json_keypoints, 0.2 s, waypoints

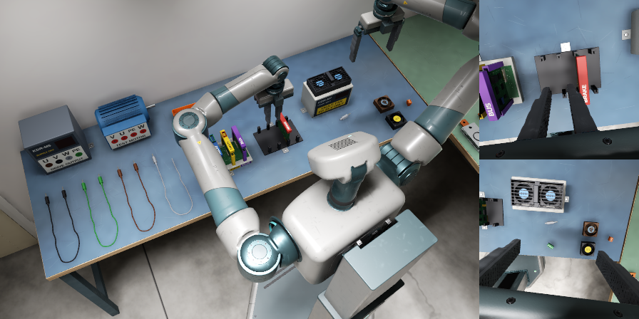R 442 -496 356, 0 0 -100, -26 -97 0, 128. L 533 -157 148, -1 0 -100, -19 -98 0, 28. Base. Camera -218 449 1478, 44 -26 -86, -56 -83 -3
{"right": {"points": [441.9, -495.6, 476.0, 461.3, -424.4, 355.9, 422.8, -567.3, 356.2]}, "left": {"points": [533.9, -157.0, 267.6, 528.5, -180.7, 147.6, 537.5, -133.7, 147.5]}, "base": [0.0, 0.0, 0.000]}

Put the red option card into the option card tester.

{"right": {"points": [442.3, -495.4, 475.9, 461.8, -424.0, 355.9, 423.3, -566.9, 355.9]}, "left": {"points": [524.3, -202.0, 241.8, 519.8, -225.4, 121.8, 529.1, -178.5, 121.8]}, "base": [0.3, -0.2, 0.000]}
